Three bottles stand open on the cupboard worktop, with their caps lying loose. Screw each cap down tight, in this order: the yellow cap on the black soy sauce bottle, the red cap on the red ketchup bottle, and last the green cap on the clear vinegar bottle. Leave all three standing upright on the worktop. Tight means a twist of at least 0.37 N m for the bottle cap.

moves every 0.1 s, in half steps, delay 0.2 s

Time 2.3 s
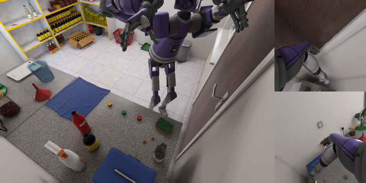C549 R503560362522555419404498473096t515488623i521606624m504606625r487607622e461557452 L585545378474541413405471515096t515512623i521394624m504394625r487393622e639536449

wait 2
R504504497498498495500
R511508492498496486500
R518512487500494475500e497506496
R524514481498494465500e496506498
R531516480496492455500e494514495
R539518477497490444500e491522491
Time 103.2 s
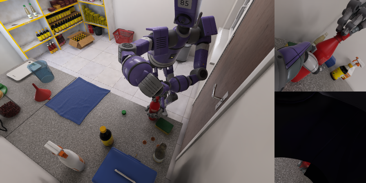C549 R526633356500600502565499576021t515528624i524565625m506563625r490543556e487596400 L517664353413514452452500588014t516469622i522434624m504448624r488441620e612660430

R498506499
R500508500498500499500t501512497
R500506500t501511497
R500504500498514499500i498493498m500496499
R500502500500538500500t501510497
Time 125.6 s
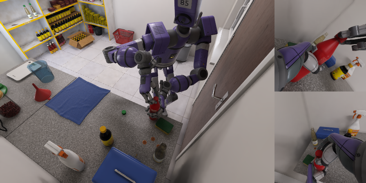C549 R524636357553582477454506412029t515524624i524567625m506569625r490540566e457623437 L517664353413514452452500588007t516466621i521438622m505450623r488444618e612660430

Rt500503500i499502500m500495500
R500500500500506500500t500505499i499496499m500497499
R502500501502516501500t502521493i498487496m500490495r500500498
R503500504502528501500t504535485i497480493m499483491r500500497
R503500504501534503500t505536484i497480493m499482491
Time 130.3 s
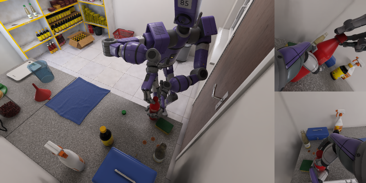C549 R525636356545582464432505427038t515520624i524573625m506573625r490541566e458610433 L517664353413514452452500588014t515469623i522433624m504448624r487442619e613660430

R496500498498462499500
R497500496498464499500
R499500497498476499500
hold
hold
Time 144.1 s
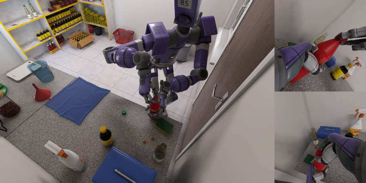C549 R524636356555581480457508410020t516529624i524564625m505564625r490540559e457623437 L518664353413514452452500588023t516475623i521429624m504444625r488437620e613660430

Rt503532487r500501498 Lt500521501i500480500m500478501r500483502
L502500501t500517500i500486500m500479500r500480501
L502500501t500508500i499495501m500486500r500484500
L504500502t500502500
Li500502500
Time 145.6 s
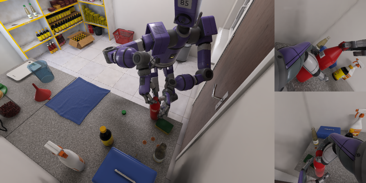C549 R524635356555581481457508410020t515529624i524564625m505565625r490542556e457622437 L529661359413514452452500588086t515504624i521403626m504403625r488402622e628662432

R456460497498508499500 L512418529500488500500e499482484
R430476495497514501500 L501410528500484500500e489458465
R413494493499518502500 L499420524500486500500e486448459
R410498491498518504500 L498440517500490500500e490454468
R409498493498518504500 L499464511500494500500e491474482
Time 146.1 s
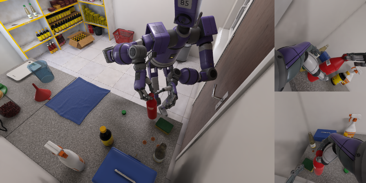C549 R513627355553581476450507413020t514529624i524563625m505565625r490542556e457627438 L535644367418514444444500583086t515504624i521403626m504403625r488402622e629657428

R411496494498518504500 L500484504e494490495
R409498493500520504500 Le498498499
R410498491500520504500
R410498491498520504500
R410498491498518504500
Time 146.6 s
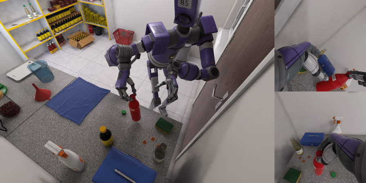C549 R489627353546582467437505423020t514529624i524563625m505565625r490542556e458635442 L535638368420515441440500580086t515504624i521403626m504403625r488402622e628654426

R409498493498518504500
R412498492499518502500
R412498492499520502500
R412496492498520504500
R424500494498516504500
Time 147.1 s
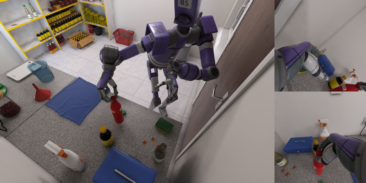C549 R465627350539583459425503434020t514529624i524563625m505565625r490542556e458637443 L535638368420514441441500580086t515504624i521403626m504403625r488402622e628654426

R439506495498512504500
R463512497499508502500
R480516499499506502500
R491520500t506532487i497483494m501484493r500501500
R497524501
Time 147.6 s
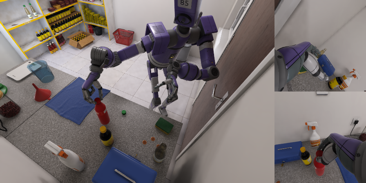C549 R449629348532583455418501443020t514529624i524563625m505565625r490542556e459638443 L535638368420514441441500580086t515504624i521403626m504403625r488402622e628654426

R500522500e501512512
R502520501e501510512
R502514501e503510508
Re502506505
hold
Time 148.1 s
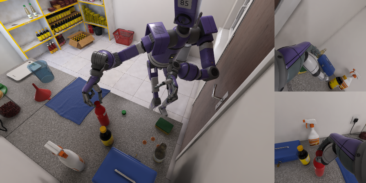C549 R449635348531583454417500444021t515529624i523564625m507565625r490543556e459641446 L535638368420514441441500580086t515504624i521403626m504403625r488402622e628654426

hold
hold
R504502497t502517495i499491497m499492497
R505502494t499500500i500499500m500499500
R506502492t500499500i500501500m500501500
R505498494t500499500i500502500m500502500
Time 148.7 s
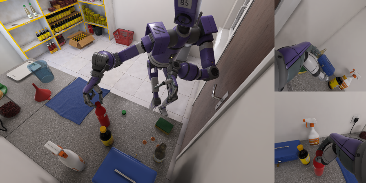C549 R449636348531583454417500444022t515528624i523564625m507565625r490543556e459641445 L535638368420514441441500580086t515504624i521403626m504403625r488402622e628654426

R499484502t500499500i500502500m500502500
R494466512t500498500i499503500m500503500
R488448519t500492500i500508500m500508500r500498504
R487436520t500492500i500509500r500499505
R484424521i501506500r500499505
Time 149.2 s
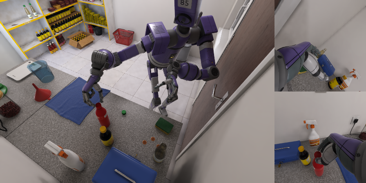C549 R449630349531583454417500444031t515524625i523569626m507570625r490543556e458638444 L535638368420514441441500580086t515504624i521403626m504403625r488402622e628654426

R483420523t500498500r500499506
R485430519
R491452513r500499504
R496478507
hold
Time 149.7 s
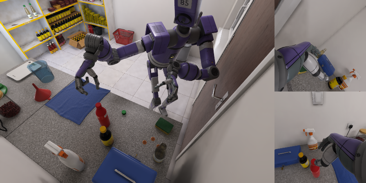C549 R445613354532583454417500444042t515518625i524575626m507575625r490540565e457629441 L535638368420514441441500580086t515504624i521403626m504403625r488402622e628654426

hold
hold
hold
Rt500499500i500502500m500501500
Rt500492501i500510501m499506501r500499506
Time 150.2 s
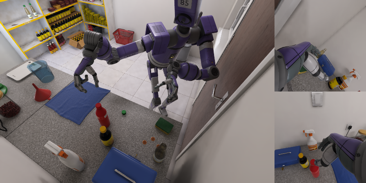C549 R445612354531583454417500444042t515518625i524575626m507575625r490540566e457628440 L535638368420514441441500580086t515504624i521403626m504403625r488402622e628654426

Rt500481501i499521501m499516501r500500526
Rt500474499i498523499m498525500r498526551
Rt500478497i498520497m498524499r496563548
Rt500487497r497565527
Rm499507499r500537505
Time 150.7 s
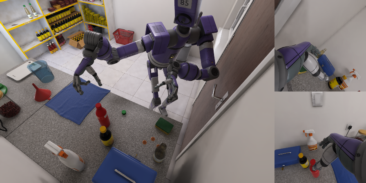C549 R445612354531583454417500444092t515493624i522600625m505599626r488563617e457628441 L535638368420514441441500580086t515504624i521403626m504403625r488402622e628654426

Rr501515498
hold
hold
hold
hold
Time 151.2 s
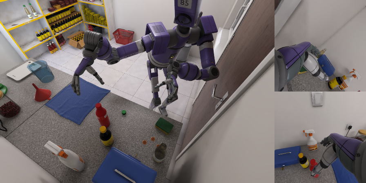C549 R445612354531583454417500444096t515488623i522606624m504606625r487607622e457628441 L535638368420514441441500580086t515504624i521403626m504403625r488402622e628654426

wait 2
R515504492496496495500t500507502i499493501m500495500r500495500
R534510486489494490500
R557516478482490482500m500495500r500495500
R572522470478486477500t500504501i500498501m500499500r500496500e509542509
R582530464477484475500t500513502i500493502m500497501e511546508
R587536460475484474500t500501500i500498500m500499500e516552508
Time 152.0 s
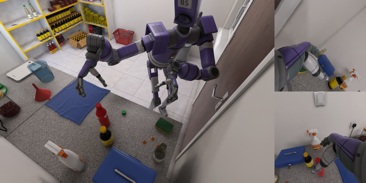C549 R454614351541576449421502439091t515495625i521599625m504601625r488601622e458634441 L535638368420514441441500580086t515504624i521403626m504403625r488402622e628654426

R587542455475484475500t500509501i500494500m500496500
R585552450476486476500t501516501i500491501m500494500
R577558448480486478500t500495499i500504500m500499500
R575566442482488479500i500507499
R569570441482490482500
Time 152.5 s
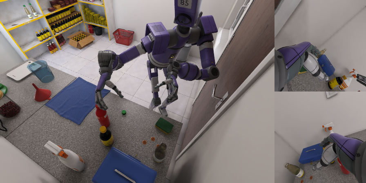C549 R477624339562553443430504428068t515510627i521589627m504596626r488599622e463647442 L535638368420514441441500580086t515504624i521403626m504403625r488402622e628654426

R566572440482490482500
R564576439483490484500m500501500
R559576439485492485500
R559576439485492485500
R561576439485492485500
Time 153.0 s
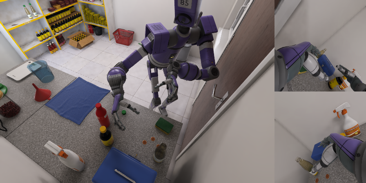C549 R495641323575534443439503421088t515496625i521598625m504598626r488599622e473659437 L535638368420514441440500580086t515504624i521403626m504403625r488402622e628654426

R558574440487492486500
R554568445489492487500
R541556456491494491500
R526536471494498495500
R513518484
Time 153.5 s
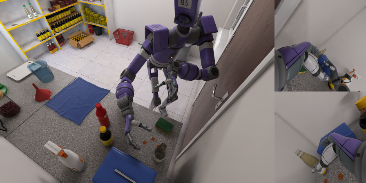C549 R511658309583517446446501416088t515496625i521598625m504598626r488599622e486666428 L535638368420514441440500580086t515504624i521403626m504403625r488402622e628654426

R505508494498500499500
hold
hold
hold
hold
